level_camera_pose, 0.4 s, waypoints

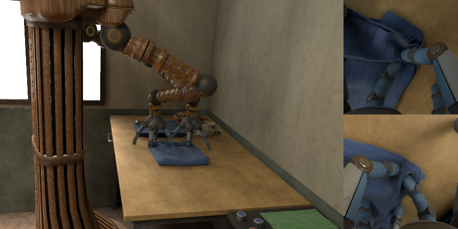R -62 664 1757, 1 100 0, 20 0 98, 10, tips 0 -17 174, 115 0 177, 0 13 173, -118 0 176. L 148 665 1791, 0 100 0, 20 0 98, 7, tips 0 15 174, 116 0 177, 0 -11 173, -115 0 177. Base. Camera 1484, 2 26 97, 100 -7 0
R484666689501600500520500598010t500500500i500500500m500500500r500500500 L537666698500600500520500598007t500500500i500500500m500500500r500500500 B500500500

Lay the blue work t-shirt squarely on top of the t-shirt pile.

R484666689500600500520500598000t500503500i501500500m500496499r502500501 L537667698500600500520500598000t500497499m500504499r499500500
